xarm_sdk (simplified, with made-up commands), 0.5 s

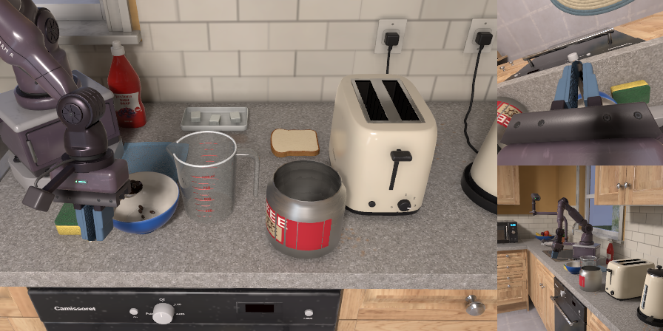R 388 -113 139, 15 -18 -97, -79 -61 0, 12. Camera 901 -284 603, -59 56 -59, 69 72 -1
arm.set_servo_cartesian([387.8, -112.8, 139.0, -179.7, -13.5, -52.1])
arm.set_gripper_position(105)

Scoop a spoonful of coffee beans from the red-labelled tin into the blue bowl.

arm.set_servo_cartesian([385.9, -112.6, 138.8, -180.1, -13.5, -51.9])
arm.set_gripper_position(2)
